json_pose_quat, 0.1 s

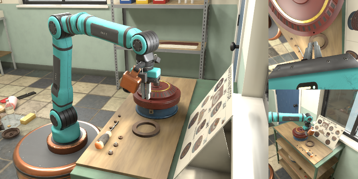R 654 -350 140, 0 0 -100, 98 -19 0, 8. Base. Camera 832 -1323 620, -21 89 -41, 98 21 -4
{"arm": {"position": [0.654, -0.350, 0.140], "rotation": [0.000, -0.770, -0.638, 0.002], "gripper": 0.008}, "base": [0.000, 0.000, 0.000]}

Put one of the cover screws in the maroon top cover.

{"arm": {"position": [0.669, -0.326, 0.136], "rotation": [0.002, -0.744, -0.668, -0.002]}}
